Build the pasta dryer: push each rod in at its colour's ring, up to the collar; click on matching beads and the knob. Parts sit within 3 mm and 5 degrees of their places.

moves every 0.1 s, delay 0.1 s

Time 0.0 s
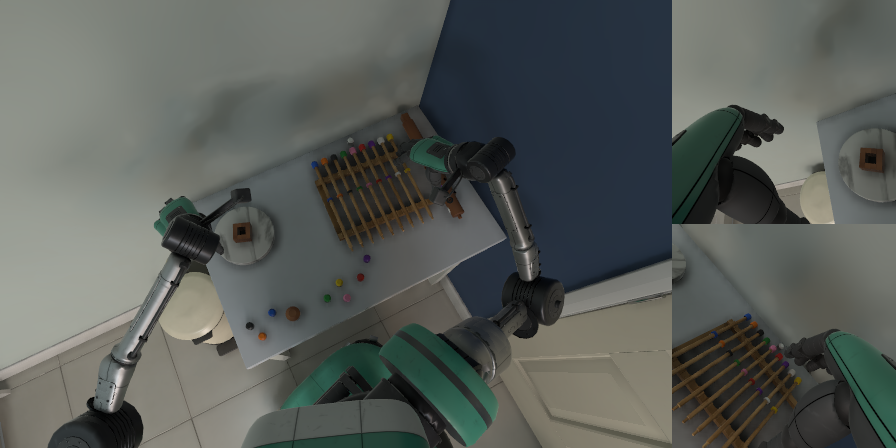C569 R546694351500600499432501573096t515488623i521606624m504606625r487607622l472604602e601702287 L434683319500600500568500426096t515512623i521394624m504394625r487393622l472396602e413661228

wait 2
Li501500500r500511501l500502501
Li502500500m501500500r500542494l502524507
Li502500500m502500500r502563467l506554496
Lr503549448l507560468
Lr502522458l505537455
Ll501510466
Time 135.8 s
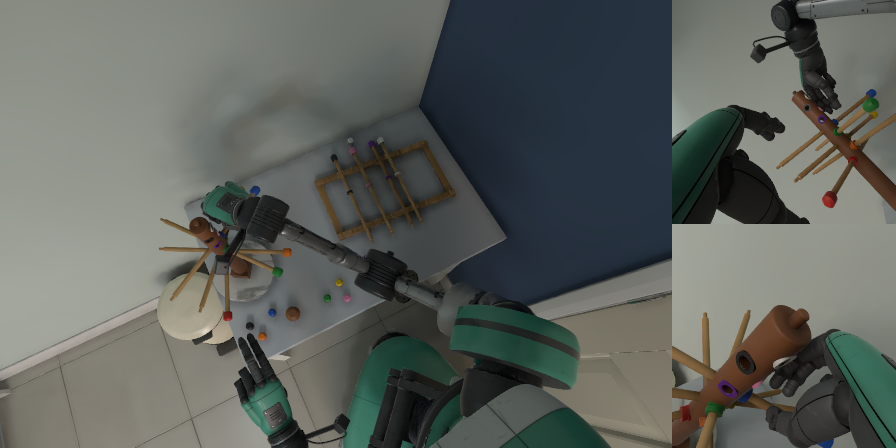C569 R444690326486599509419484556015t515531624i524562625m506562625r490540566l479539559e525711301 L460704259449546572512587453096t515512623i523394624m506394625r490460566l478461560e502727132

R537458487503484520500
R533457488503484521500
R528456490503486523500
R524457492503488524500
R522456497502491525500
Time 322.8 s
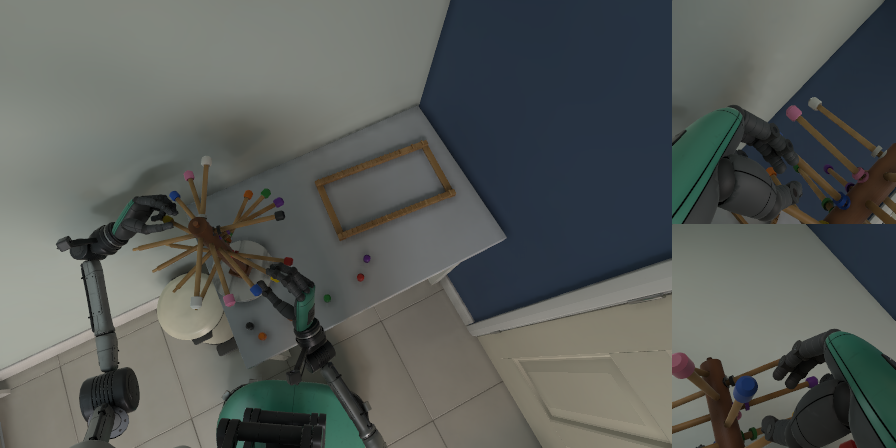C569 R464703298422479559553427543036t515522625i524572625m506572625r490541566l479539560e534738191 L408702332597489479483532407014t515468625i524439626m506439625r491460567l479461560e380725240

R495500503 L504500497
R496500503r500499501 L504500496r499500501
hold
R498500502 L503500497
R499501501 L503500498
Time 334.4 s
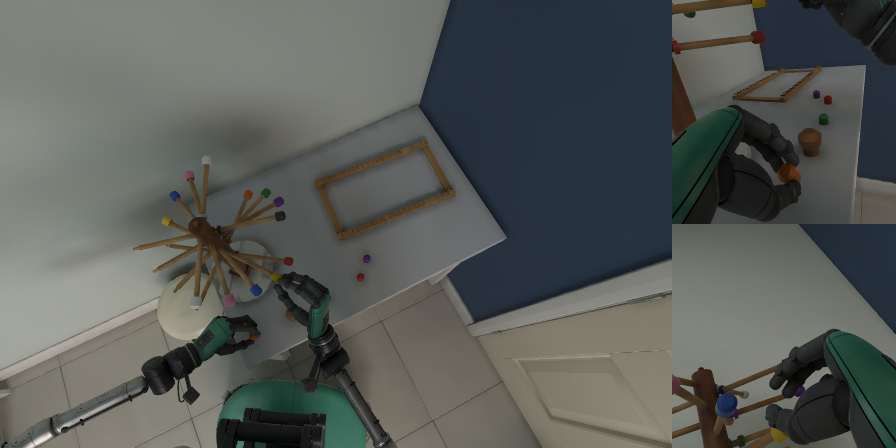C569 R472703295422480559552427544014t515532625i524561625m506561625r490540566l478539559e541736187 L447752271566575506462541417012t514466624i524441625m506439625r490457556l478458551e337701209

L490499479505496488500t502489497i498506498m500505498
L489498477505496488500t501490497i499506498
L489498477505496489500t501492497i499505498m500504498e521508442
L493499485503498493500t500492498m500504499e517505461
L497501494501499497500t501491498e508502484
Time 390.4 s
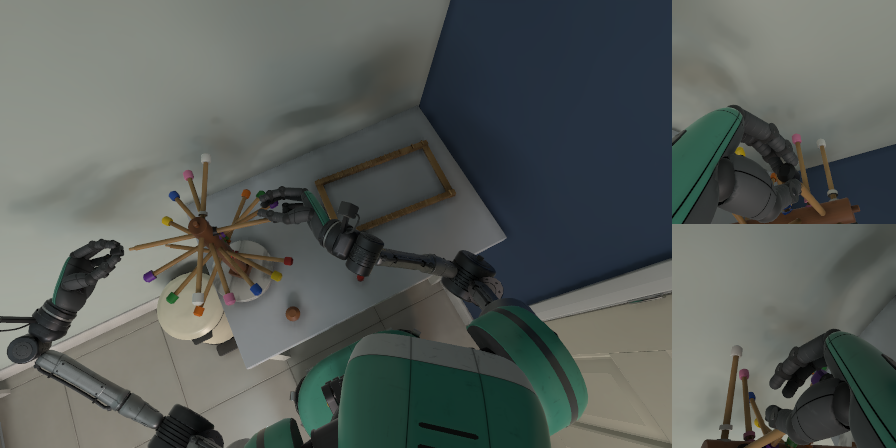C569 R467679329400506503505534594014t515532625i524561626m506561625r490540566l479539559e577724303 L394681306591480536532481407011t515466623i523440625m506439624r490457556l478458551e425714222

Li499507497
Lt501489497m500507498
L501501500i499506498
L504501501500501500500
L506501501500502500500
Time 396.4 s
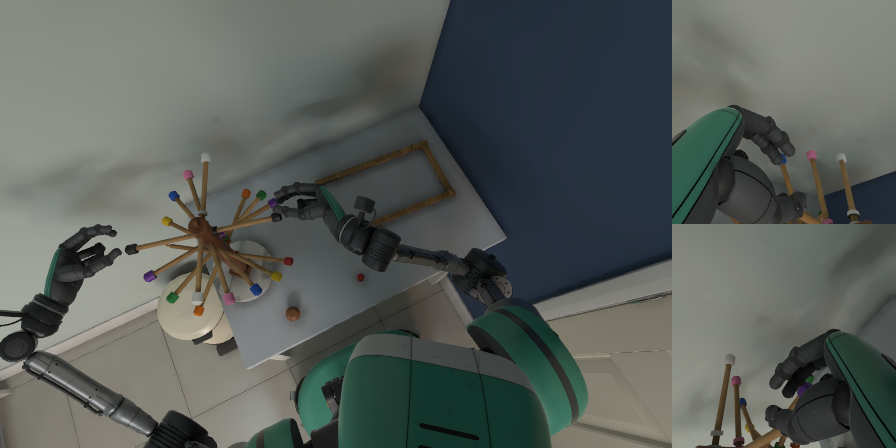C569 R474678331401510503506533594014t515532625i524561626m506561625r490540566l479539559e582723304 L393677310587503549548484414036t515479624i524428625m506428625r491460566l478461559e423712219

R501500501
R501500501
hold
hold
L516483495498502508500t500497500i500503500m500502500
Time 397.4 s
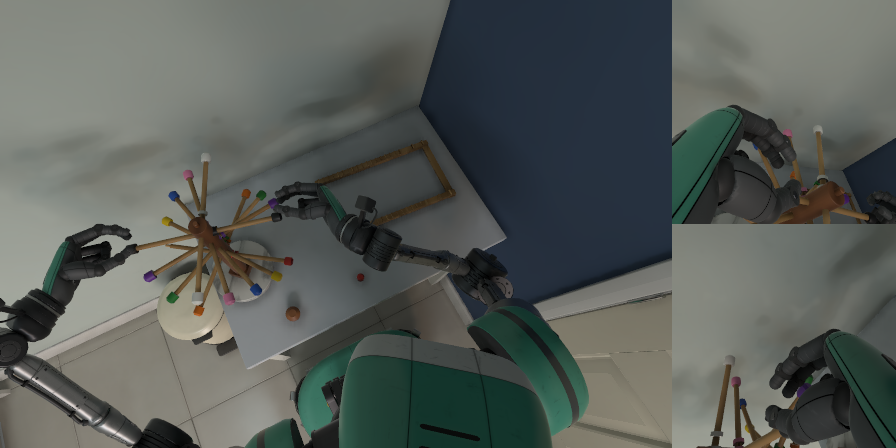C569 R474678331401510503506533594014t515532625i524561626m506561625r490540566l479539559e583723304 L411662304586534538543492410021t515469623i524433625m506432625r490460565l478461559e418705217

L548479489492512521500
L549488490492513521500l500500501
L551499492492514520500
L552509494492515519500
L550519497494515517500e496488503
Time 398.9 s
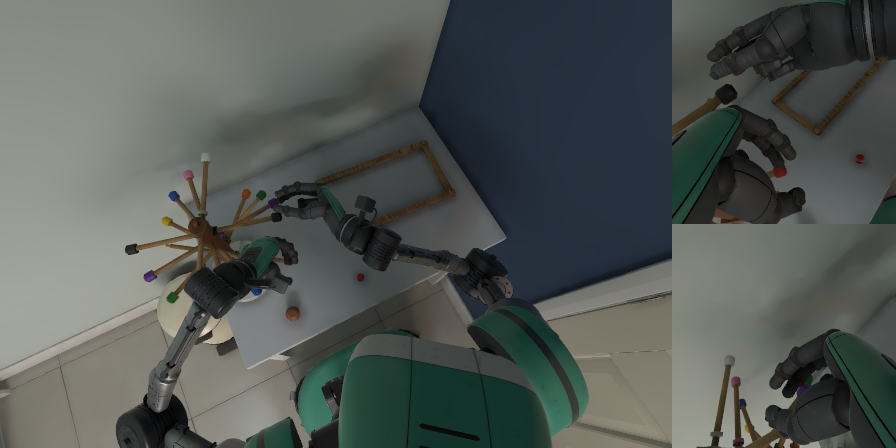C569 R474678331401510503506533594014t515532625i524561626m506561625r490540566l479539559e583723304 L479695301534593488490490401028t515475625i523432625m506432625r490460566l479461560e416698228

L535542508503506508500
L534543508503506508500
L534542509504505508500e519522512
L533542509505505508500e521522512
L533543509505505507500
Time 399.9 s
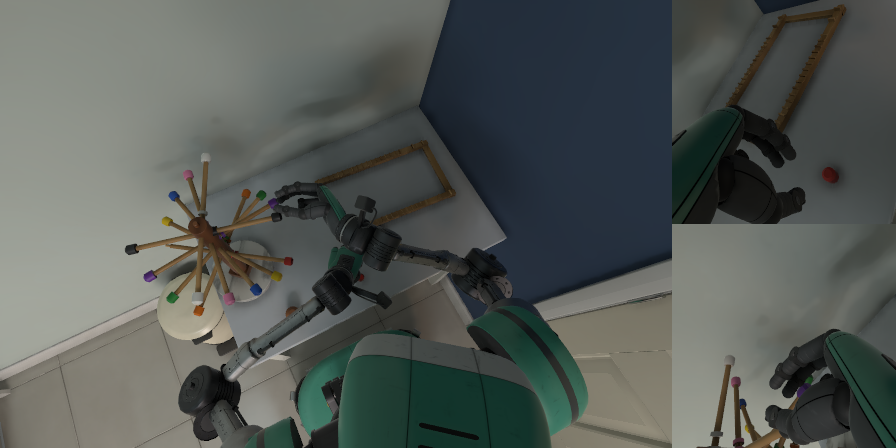C569 R474678331401510503506533594014t515532625i524561626m506561625r490540566l479539559e583723304 L514741310504600497472499404028t515475625i523432625m506432625r490460566l479461560e436717241

L509529503502501502500
L501517501
hold
hold
hold
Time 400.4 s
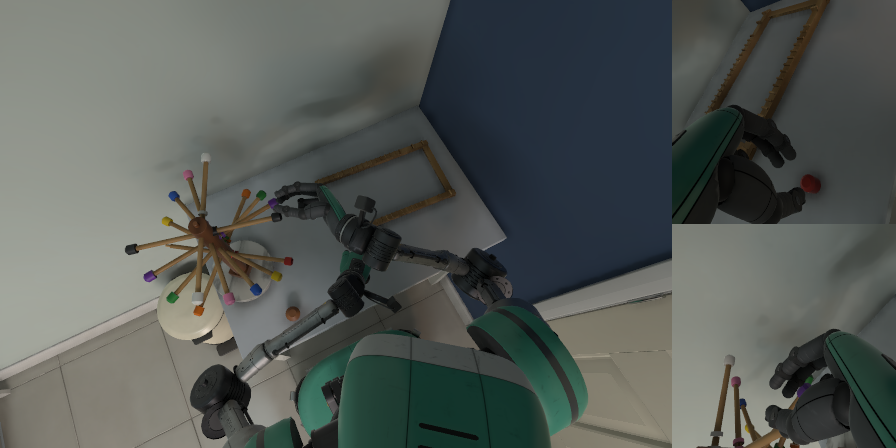C569 R474678331401510503506533594014t515532625i524561626m506561625r490540566l479539559e583723304 L517751312501600500471500404028t515475625i523432625m506432625r490460566l479461560e440720241

L500512501
L499524500500499500500e500503494
L499528499
L500523500
L500514500
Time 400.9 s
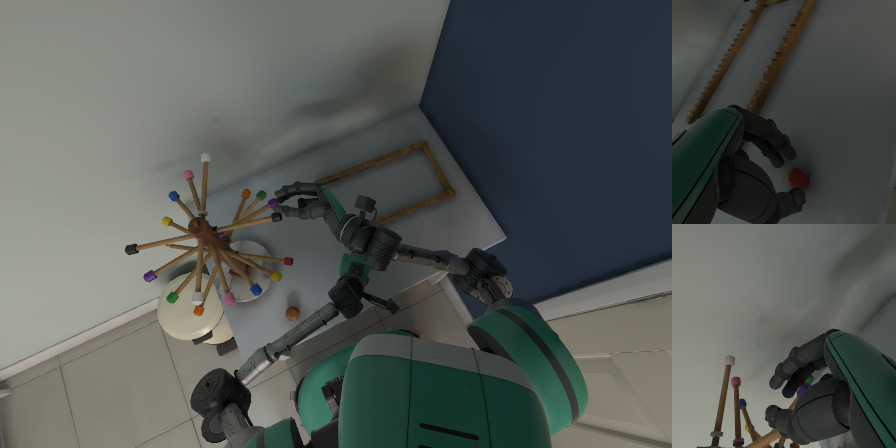C569 R474678331401510503506533594014t515532625i524561626m506561625r490540566l479539559e583723304 L517760312501600500472500404028t515475625i523432625m506432625r490460566l479461560e440722239

L500505500
hold
hold
Lt500494500i500505500m500504500
hold
Lt500494500i500505500m500505500
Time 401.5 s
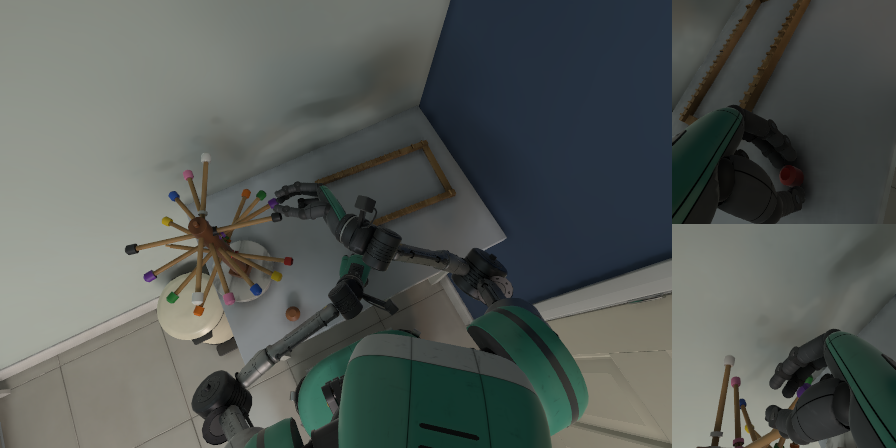C569 R474678331401510503506533594014t515532625i524561626m506561625r490540566l479539559e583723304 L517762312501600500472500404023t515472625i524435625m506434625r490460566l479461560e441723237

Lt500496500i500504500m500505500
Lt500490497i499505498m500504498r500500499l500500499
Lt502479492i499510496m499508496r500500497l500500498
Lt503474489i498512495m499511495l501500497
Lt502477491i498512496m499510496r500500497
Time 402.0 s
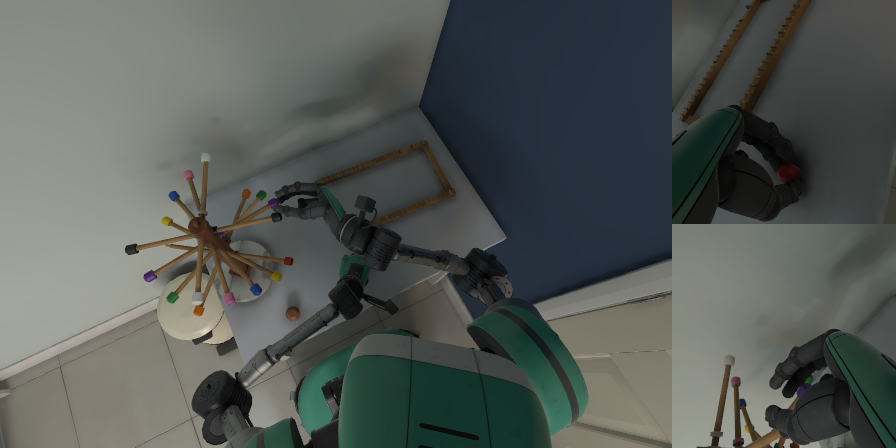C569 R474678331401510503506533594014t515532625i524561626m506561625r490540566l479539559e583723304 L517762312501600500472500404012t516465624i524439625m506438624r490460564l478461558e441723237

Lt502482493i498510497m500510496r500500497l501499497
Lt501486495i499508498m500508497r500500497
Lt501486495r500500497l500500498
Lt501488496i498507498m500507497r500499497l500500498
Lt500489496i498506498l500499498
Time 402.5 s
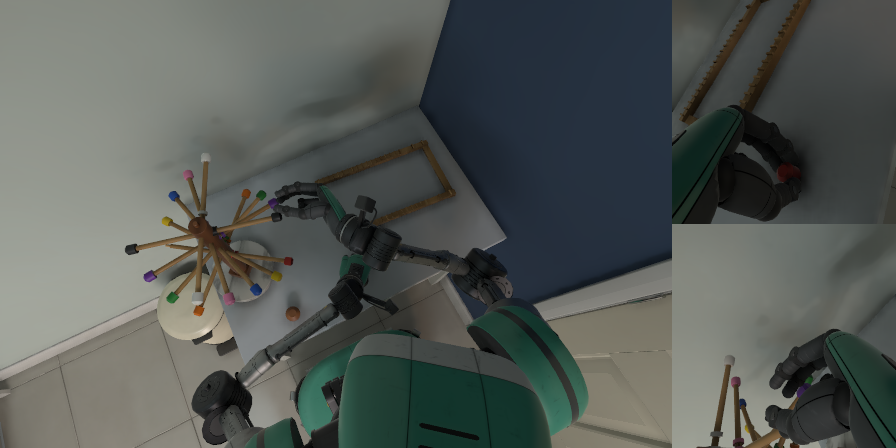C569 R474678331401510503506533594014t515532625i524561626m506561625r490540566l479539559e583723304 L517762312501600500472500404011t516465623i524440625m505438625r490460560l479460554e441723237

Lt500490497m501506498r500499497l500499498
L500498500t500490497i499505498
L500495500r500499498l500499499
L500488500m500505498l500499499
L500479500r500498499
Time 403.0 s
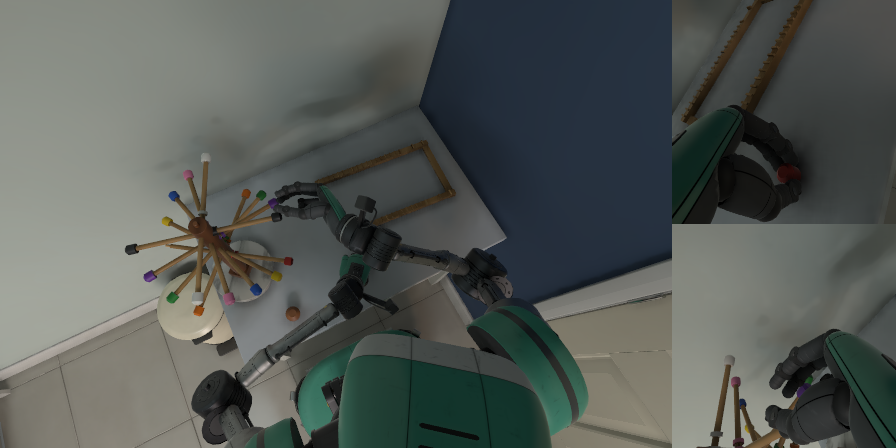C569 R474678331401510503506533594014t515532625i524561626m506561625r490540566l479539559e583723304 L517762312501600500472500404012t515466624i523440625m506438625r490459557l478459552e441722238

L500480500
L501489500
hold
hold
hold
R517507510498500500500e523500498 L493479502501500499500
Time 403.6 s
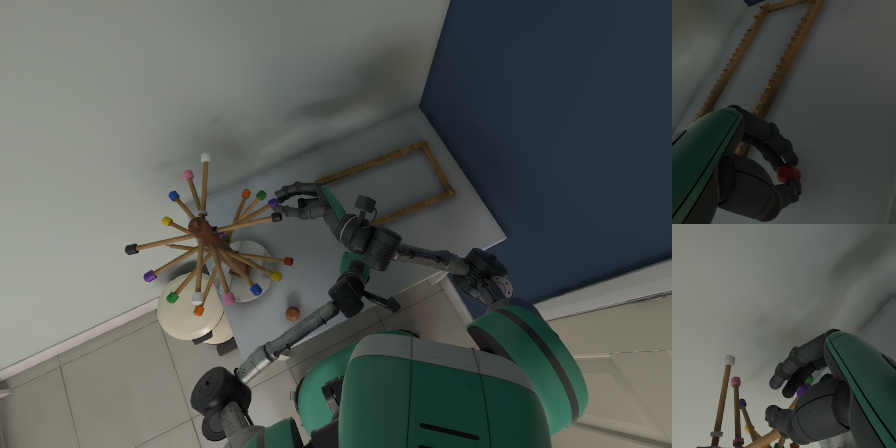C569 R474678331401510503506533594014t515532625i524561626m506561625r490540566l479539559e583723304 L517755312501600500472500404012t515466624i524440625m506438625r490457556l478458551e440721239

R534514521496499501500e545499493 L485459504503501498500
R542518527495498502500e555497489 L483450505505501498500t501488496m500506497
R541518528495497502500 L483451505505501498500t502486495i499506498m499507497
R539517529495497502500 L482451505504501497500t502484494i499507498m499508497
R538515531494498502500 L482450505504500497500t502482493i498509497m500509496e485481504
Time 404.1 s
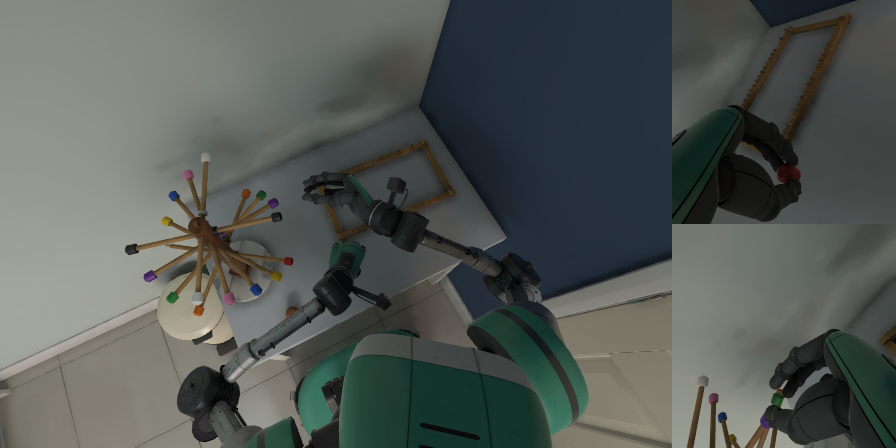C569 R490685341400508500503540592014t515532625i524561626m506561625r490540566l479539559e603722300 L511736314504600506470507405012t515465624i524440625m506438624r490457556l478458551e434716241

R536514534492497502500 L482451505505500497500t502481493i498510497m500510496
R532511534491497502500 L482451505505501497500t501488496i499506498m500507497
R519506523494498502500 L482452505505501497500t501487496i499507498m500508497
R506502508 L482451505506501497500t501488496i499506498m500507497
R500500500 L481451504507501497500
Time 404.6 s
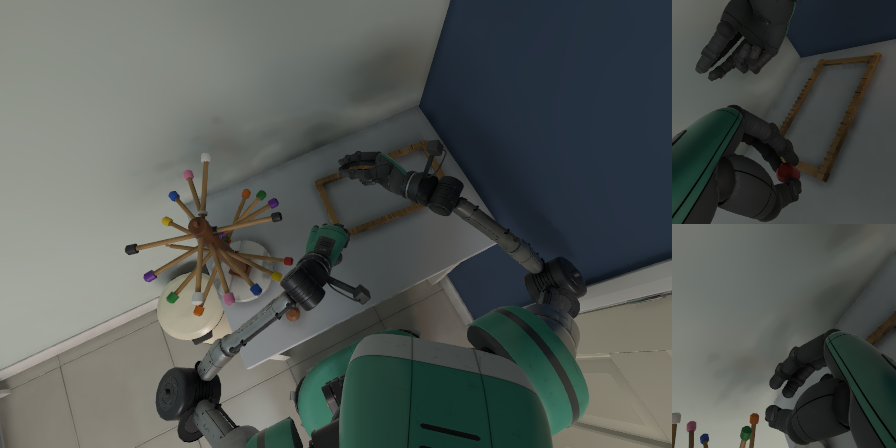C569 R507691356400504494497551586014t515532625i524561626m506561625r490540566l479539559e620714296 L502710317510598515470517406011t516465623i524440625m506438624r490457556l478458551e428706242

L480451504507501497500t500489496i498505498
L480452504507501496500m500506498
L480453505508501495500
L479453505509501495500t501487496i499506498
L478454504511501494500t501486495i499507498m500508497
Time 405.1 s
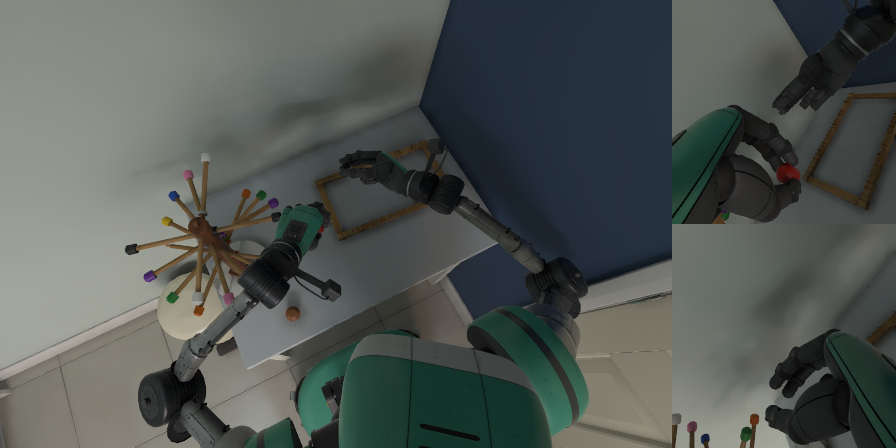C569 R507691356400503494496551586014t515532625i524561626m506561625r490540566l479539559e620714296 L492684320517595528470532410012t515465623i523440625m506438624r490457556l478458551e423698242

L476457503514502492500
L475463502516502492500t501485495
L484478501511501494500t502483494i499508497m500509496
L494493500t502481493i498509497m500510496
Lt501487496i499506498m500507497
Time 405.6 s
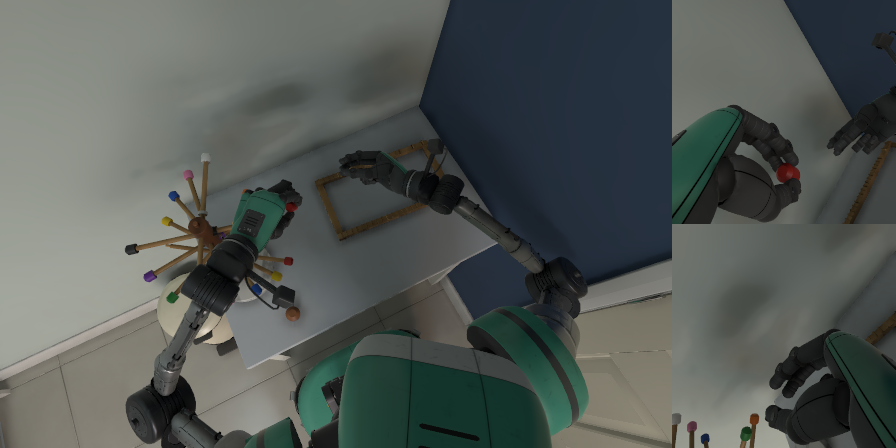C569 R506691356400503494496551586014t515532625i524561626m506561625r490540566l479539559e620714296 L480664322529583547473554420011t515465623i524440625m506438624r490457556l478458551e419698237

Lt501488496
L501500500
Lt501488496
hold
Lt501489496i498505498
Lt501489497m500506498
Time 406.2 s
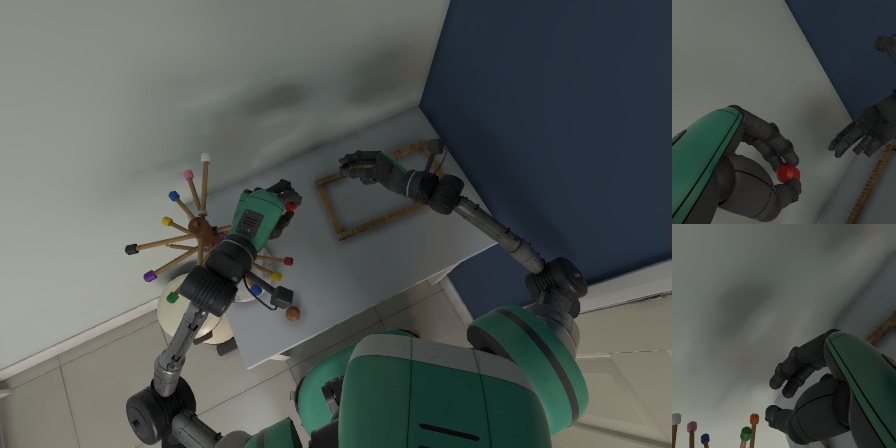C569 R506691356400503494496551586014t515532625i524561626m506561625r490540566l479539559e620714296 L481664322529583547473555421011t515465624i524441625m506438624r490457556l478458551e419698236

R499500499
Lt501487496i499506498m500507497
hold
B500502499
R501499500 B499509495
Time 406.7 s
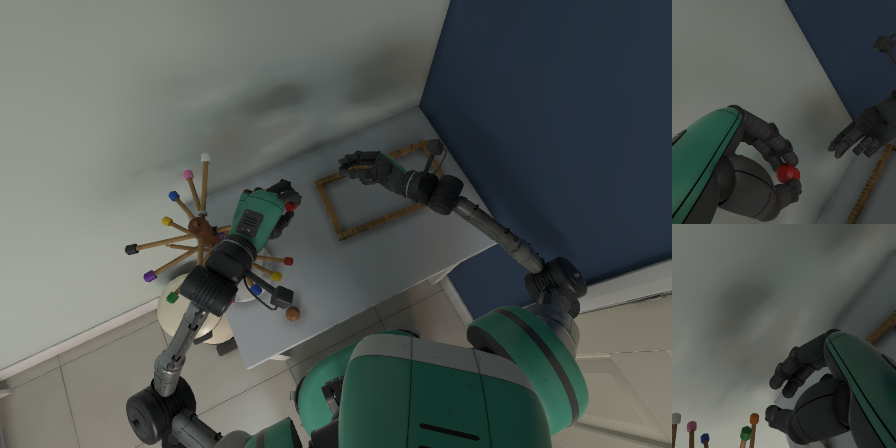C569 R506691356400504494497551586014t515532625i524561626m506561625r490540566l479539559e620714296 L481664322529583547473555421011t515466624i523440625m506438624r490457556l478458551e419698236

R500499500 Lt501488496i499505498m500506498 B499520489
L497499498501500500500 B498530484
B498539479
B497547475
B497553471
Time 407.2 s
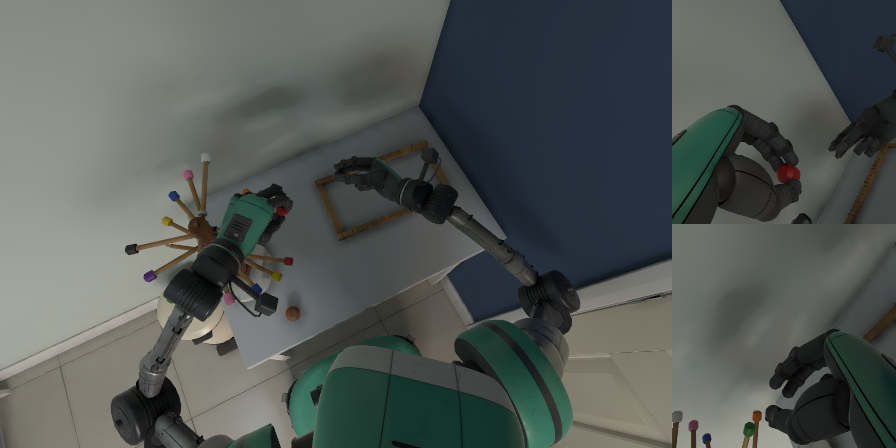C569 R502691352400503498500551586014t515532625i524561626m506561625r490540566l479539559e613714287 L475664319531583546470555422012t515466624i524440624m506438624r490457556l478458551e410698236

B497556470
B497557469
B497557469
B497556469
B498552472
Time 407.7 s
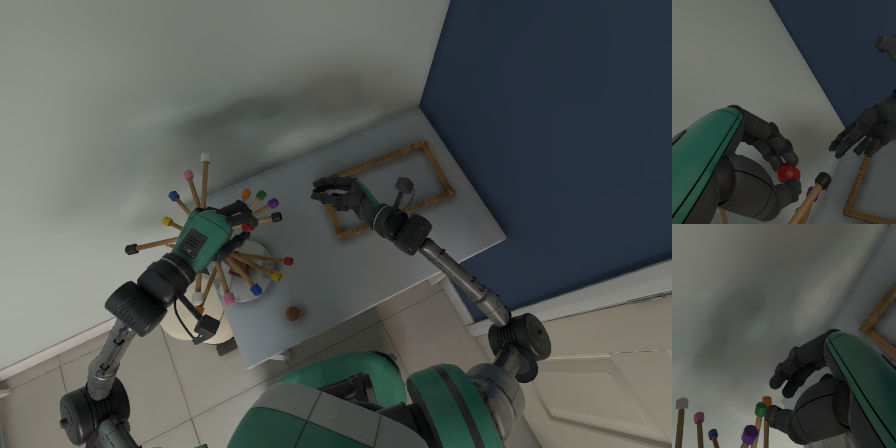C569 R490691341400504509510551586014t515532625i524561626m506561625r490540566l479539559e594714264 L460664311536583543461555426012t515465624i524440624m506438624r490457556l478458551e386698236

B498545475
B498537480
B498529484
B499519490
B499508495
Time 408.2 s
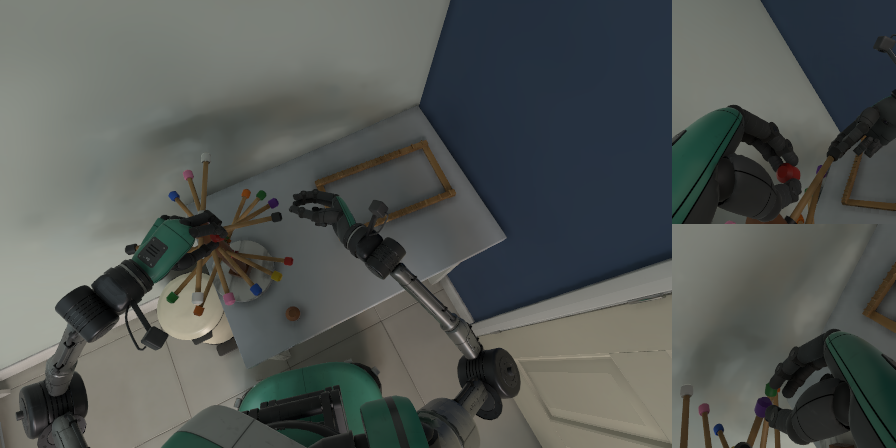C569 R480691334402504518517551584014t515532625i524561626m506561625r490540566l479539559e577714249 L447664307540583539455555430012t515465624i524440624m506438624r490457556l478458551e368698239

hold
hold
L502500500
hold
hold
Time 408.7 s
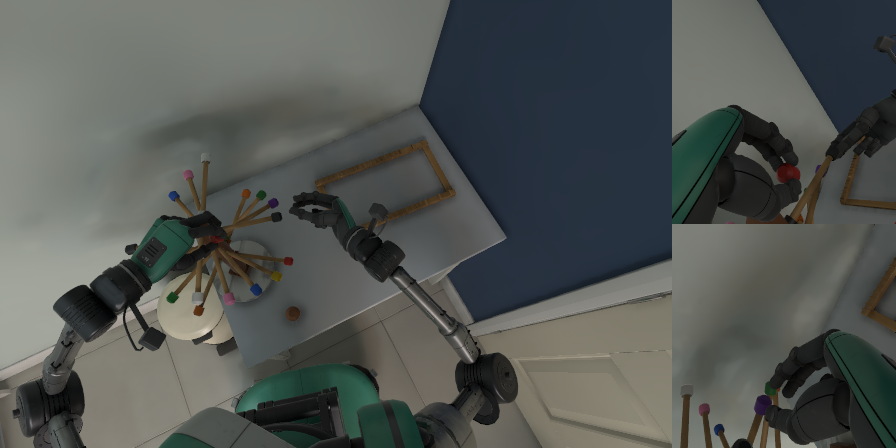C569 R481691334402503519518551584014t515532625i524561626m506561625r490540566l479539559e576714247 L448664307540583539454555430012t515465624i524440624m506438624r490457556l478458551e367698239

hold
hold
hold
R497518493491502499500 L483490511492496493500
R494537487482503499500 L465482522485493486500
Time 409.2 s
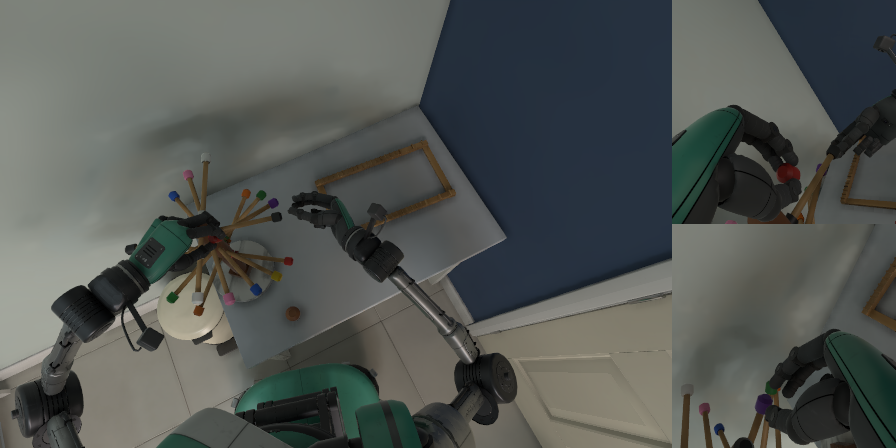C569 R480691334402503519518551584014t515532625i524561626m506561625r490540566l479539559e576714247 L447664307540583539455555430012t515465624i524440624m506438624r490457556l478458551e366698239

R494545483477504499500 L457483525481492483500
R496545482477505498500 L458492523480493483500
R495542477478505497500 L460501520480494484500
R492537475479506497500e496506496 L461509518481495484500
R486524480485505497500 L462517515481495484500
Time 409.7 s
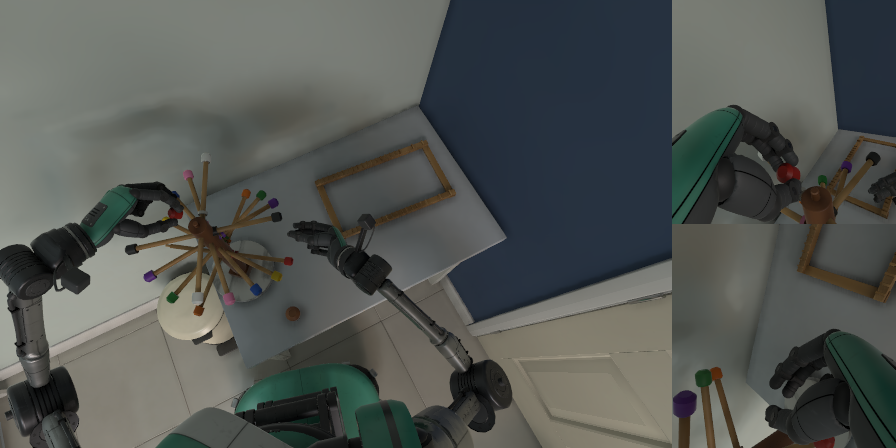C569 R478713325404514523525577558014t515532625i524561626m506561625r490540566l479539559e574718243 L428659318559578518477537410012t515465624i524440624m506438624r490457556l478458551e366695240

R481511488492503497500 L463525513480495483500
R481503496 L465531511480496483500
R486501500 L467536509479497484500
R493500501499500500500 L470541506479497484500
R498499500 L472545503480497484500t500487496m500508497
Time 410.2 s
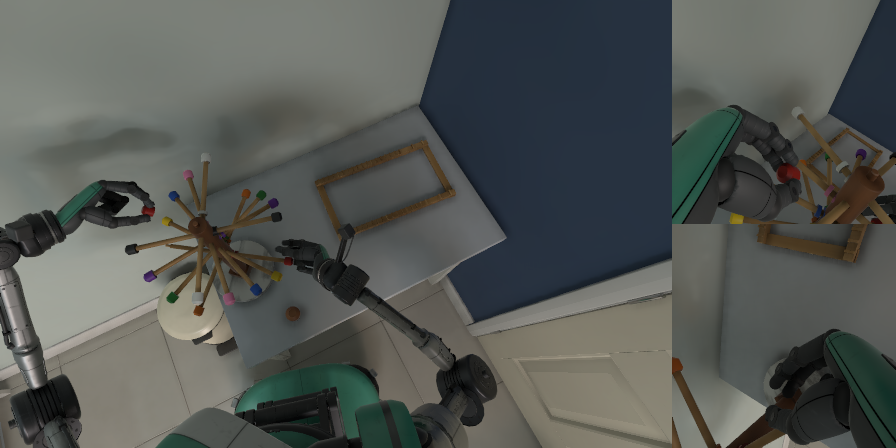C569 R470720319406521526531584545014t515532625i524561626m506561625r490540566l479539559e568722246 L410672324580559497491506401012t515465624i524440624m506438624r490457556l478458551e365699236

L473548501481497483500t500488496m500507497
L475550500481497483500t501487496m500508497
L478552499480496483500t501488496i499505499m500507497
L480553497480496483500
L482553495481495483500
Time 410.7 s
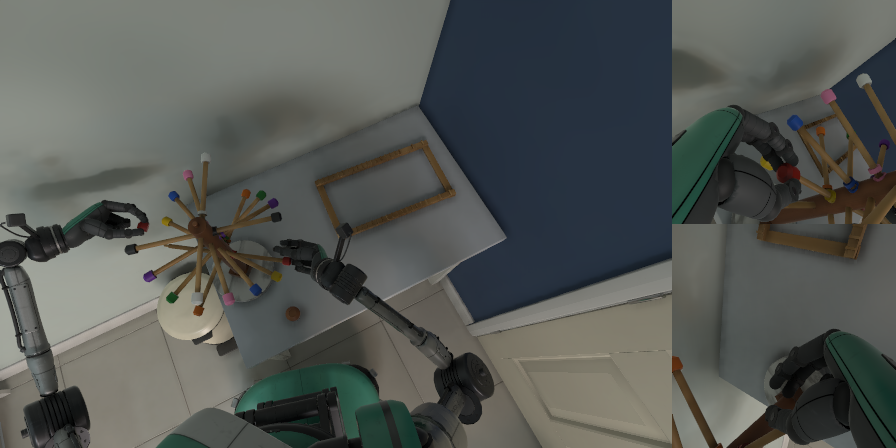C569 R469720319406521526531584544014t515532625i524561626m506561625r490540566l479539559e567722246 L396696324595528485493472404012t515465624i524440625m506438624r490457556l478458551e367707231

L485550495483495483500t500489496
L497536495488496488500
L509521496493498493500t500490497
L511508497t501488496
L505502499499500500500
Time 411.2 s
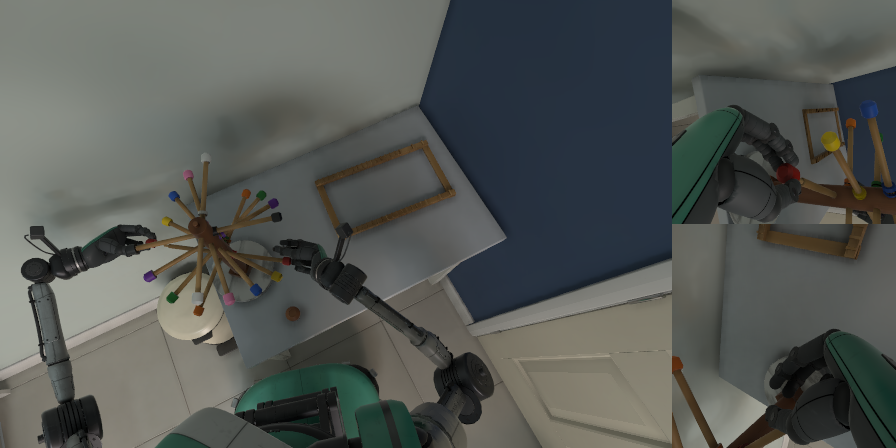C569 R469720319406521526531584544014t515532625i524561626m506561625r490540566l479539559e567722246 L392717322599499489490450414012t515466624i524440625m506438624r490457556l478458551e370715226

hold
hold
hold
L503500499500498498500
R500499500501500500500 L507500498500497497500
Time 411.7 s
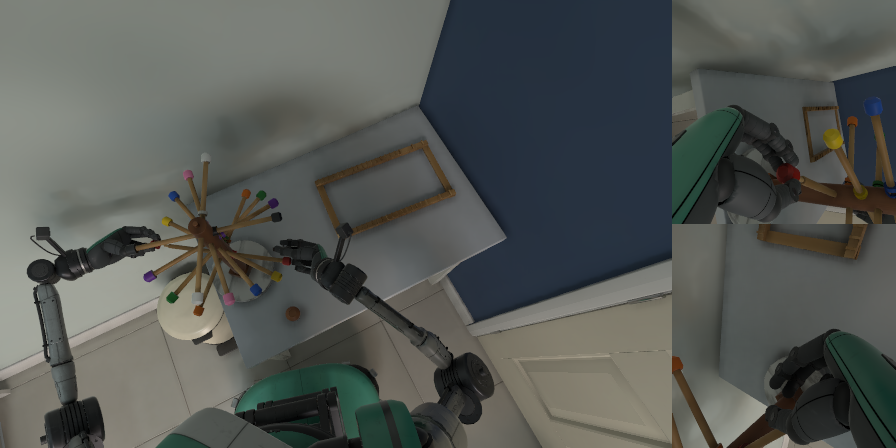C569 R469720319406521526531584544014t515532625i524561626m506561625r490540566l479539559e567722246 L394717322599499489490449414012t515466624i524440625m506438624r490457556l478458551e370715226

L509500498500498497500
R500500499 L509500499
L509500499
L509500499
hold
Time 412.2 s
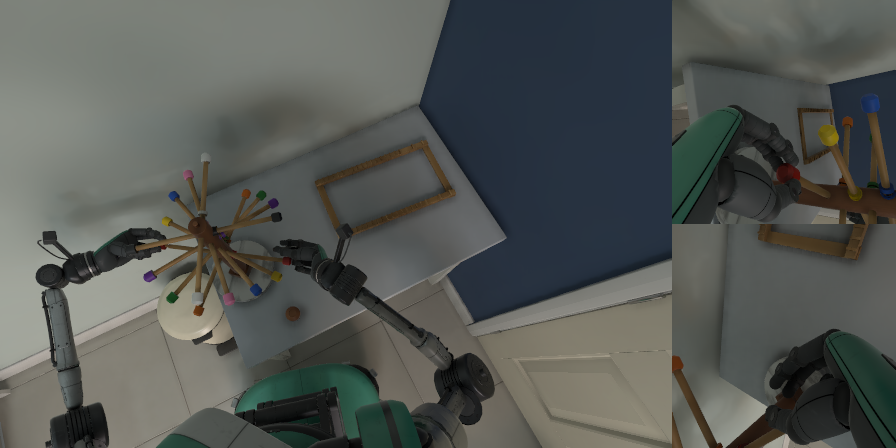C569 R469720319406521526531584545014t515532625i524561626m506561625r490540566l479539559e567722246 L398717321600495492490450414012t515466624i524440625m506438624r490457556l478458551e372718223

L502500499
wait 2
Lt501491498i499504499m500505498
Lt500497499i500501499m500502499
Lt500501500i500499500m500499500
Lt500501500m500499500
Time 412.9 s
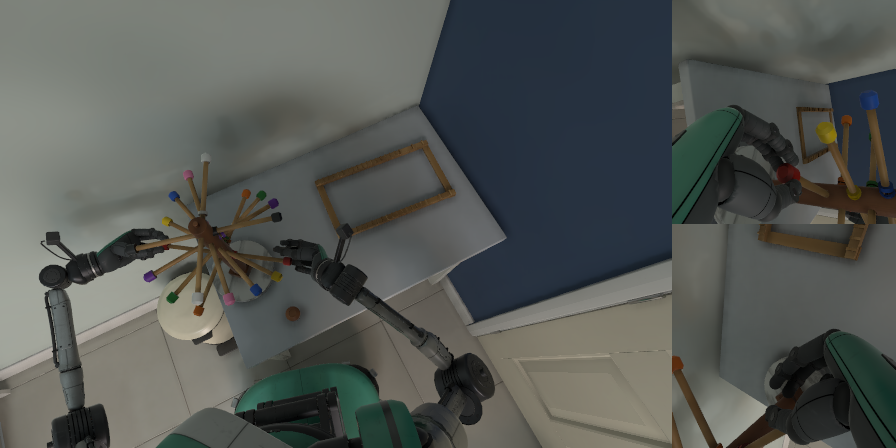C569 R469720319406521526531584545014t515532625i524561626m506561625r490540566l479539559e567722246 L399717321600495492490450414013t515467624i524440625m506438624r490457556l478458551e372719222

Lt500502500i500498500m500498500
Lt500502500i500497500m500498500
Lt500506500i500493500m500494500r500501501l500501501
Lt500509500i500491500m500492500r500501502
Lr500502506l501502505
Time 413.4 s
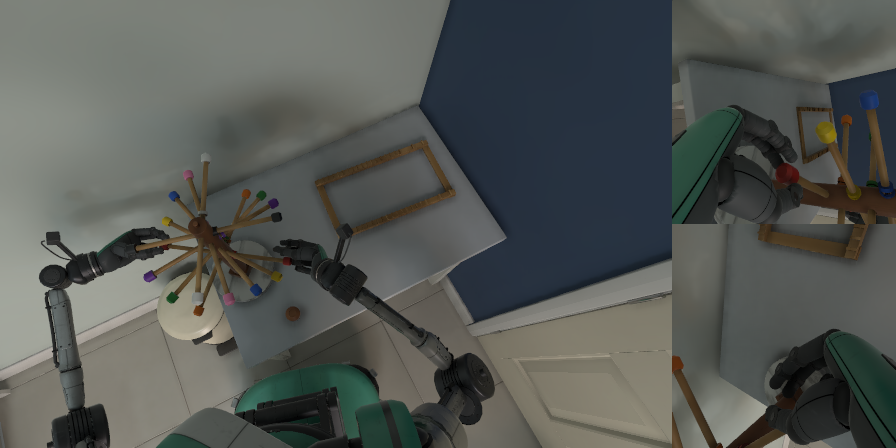C569 R469720319406521526531584545014t515532625i524561626m506561625r490540566l479539559e567722246 L399717321600495492490450414024t515472624i524434625m506432624r490457556l478459551e372719222

Li500496501m500497501r500501504l501501504
Lt500502501r500501507l501502504
Li500499500l501501503
R500499500 L501499500500499501500t500501500r500501503
R501497500500500498500 L504497503500496503500r500500502
